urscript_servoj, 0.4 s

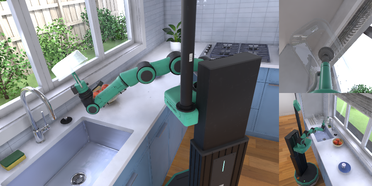R joints -79 70 17 37 0 -109 -160, 181 654 1378, 5 26 96, 98 16 -9, 0. Torso joints 796. Camera -718 571 1632, 85 -23 -48, -31 -95 -9
servoj([-1.3858, 1.2293, 0.2917, 0.6432, -0.0008, -1.8972, -2.7857])
rq_move(255)
set_torso([0.796])

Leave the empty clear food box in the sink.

servoj([-1.3829, 1.2355, 0.3270, 0.6702, -0.0049, -1.9126, -2.7852])
